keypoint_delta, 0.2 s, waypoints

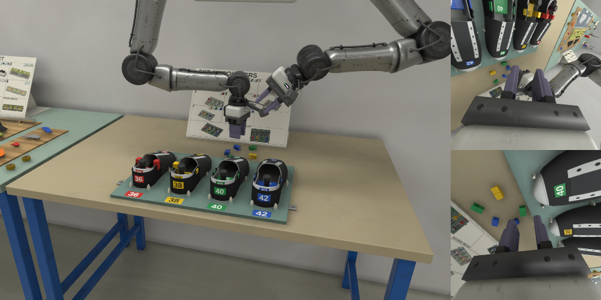R 49 425 1143, 0 100 0, -44 0 -90, 30. L 116 271 976, -69 71 17, -68 -71 17, 27. Base. Camera 538, 1 39 92, 100 -2 0

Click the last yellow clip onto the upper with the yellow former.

R543540539493500505511500499 L499499499 B500500500
